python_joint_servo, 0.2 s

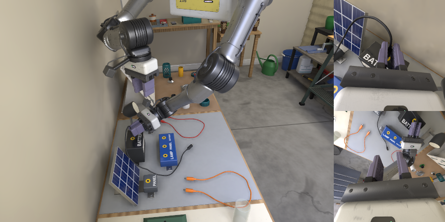R joints 59 0 -66 84 55 -107 71, 492 86 364, 0 0 -100, 0 -100 0, 32. L joints 51 6 -126 75 -33 -75 -51, 477 -33 125, 94 -25 -24, -26 -97 0, 11. Torso joints 768. Base. Camera 889 556 697, -60 -57 -57, -66 75 -6
right.servo_j([1.024, 0.000, -1.149, 1.458, 0.955, -1.865, 1.245])
right.gripper.move(0.032)
left.servo_j([0.888, 0.100, -2.193, 1.307, -0.575, -1.310, -0.896])
left.gripper.move(0.011)
torso.move(0.768)
base.move(0.000, 0.000, 0.000)

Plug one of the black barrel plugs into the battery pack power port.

left.servo_j([0.870, 0.091, -2.196, 1.271, -0.586, -1.298, -0.880])
left.gripper.move(0.000)
